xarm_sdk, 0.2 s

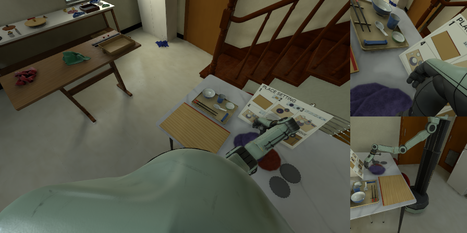R 641 -400 90, -14 -7 -99, 98 12 -15, 76, tips 19 8 148, 27 104 150, 5 103 150, -16 104 145. Base. Camera 97 21 891, 51 17 -84, 31 -95 0
arm.set_servo_cartesian([641.3, -400.4, 89.9, -171.2, 3.0, 97.6])
arm.set_gripper_position(562)
arm.move_thumb(19.3, 8.4, 148.4)
arm.move_index(27.2, 103.9, 149.9)
arm.move_middle(5.3, 103.3, 149.8)
arm.move_ring(-16.0, 104.1, 145.4)
base.move(0.0, 0.0, 0.0)

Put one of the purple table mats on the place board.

arm.set_servo_cartesian([640.4, -405.3, 82.8, -171.3, 3.5, 98.7])
arm.set_gripper_position(563)
arm.move_thumb(19.8, 8.4, 149.0)
arm.move_index(27.1, 104.0, 150.2)
arm.move_middle(5.3, 103.5, 149.8)
arm.move_ring(-16.1, 104.6, 145.4)
